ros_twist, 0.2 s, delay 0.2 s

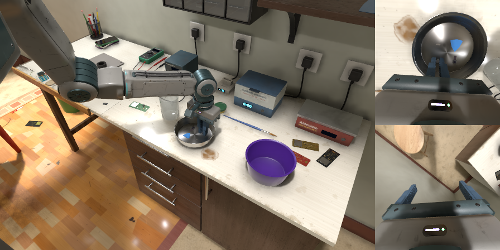R 724 -240 365, 0 0 -100, 0 100 0, 110. L 467 435 26, 0 0 -100, -67 74 0, 9. Camera 324 -224 682, 9 73 -68, 99 -16 -3

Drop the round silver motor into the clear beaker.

right_twist: {linear: {x: 0.002, y: 0.001, z: -0.001}, angular: {x: 0.00, y: 0.00, z: 0.00}}
right_gripper: {position: 0.110}
left_twist: {linear: {x: -0.032, y: 0.046, z: 0.115}, angular: {x: 0.00, y: 0.00, z: 0.00}}
left_gripper: {position: 0.008}
